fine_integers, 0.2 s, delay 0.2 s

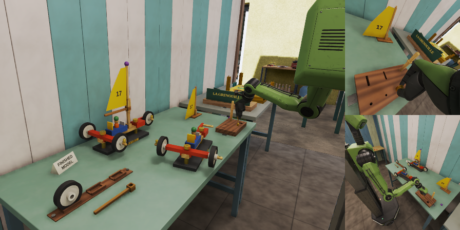R 503 -361 91, -3 1 -100, 74 -67 -3, 2, tips 15 35 124, 16 58 125, 7 45 63, -10 43 56. Base. Camera -89 820 493, 66 -69 -31, -72 -70 3
50299,-36144,9131,-28488,-12648,315,179,1491,3457,12395,1589,5765,12501,664,4507,6311,-1003,4261,5587,0,0,0

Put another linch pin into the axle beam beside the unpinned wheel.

49572,-41286,10548,-29695,-8365,672,0,1554,4291,12175,1699,4958,12240,656,4459,6330,-1001,4246,5603,0,0,-3
